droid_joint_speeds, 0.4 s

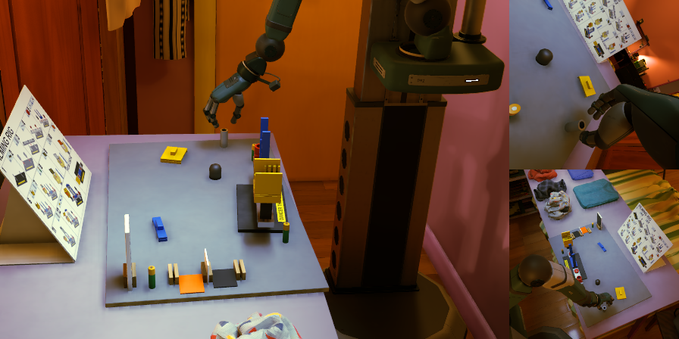R joints 95 42 121 -21 -21, 18 -505 90, -21 -2 -98, 20 -98 -2, 34, tips 15 22 124, 24 71 125, 6 71 125. Torso joints 715. Base. Camera 1824 -651 885, -88 11 -46, 11 99 4

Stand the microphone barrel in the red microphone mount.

[0.01, 0.03, 0.01, -0.07, 0.06, 0.65, 0.000, 0.000, 0.000, 0.000, 0.000, 0.000, 0.000, 0.000, 0.000, 0.000, 0.000, 0.000, 0.000]
